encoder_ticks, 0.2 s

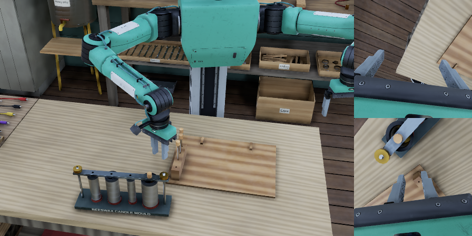R joints 99 40 -103 78 98 -85 82, 696 -282 970, 0 0 -100, -70 -71 0, 32. L joints 101 54 -92 91 97 -97 37, 622 356 1048, 0 0 -100, 0 -100 0, 110. Torso joints 599. Camera 1808 -307 1923, -81 6 -59, 8 100 -1
3180,2498,879,2935,3167,1083,2978,32,3200,2663,1004,3083,3150,941,2472,110,599

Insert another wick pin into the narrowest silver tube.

3197,2522,872,3051,3166,1090,3027,32,3199,2663,1004,3083,3149,942,2472,110,600
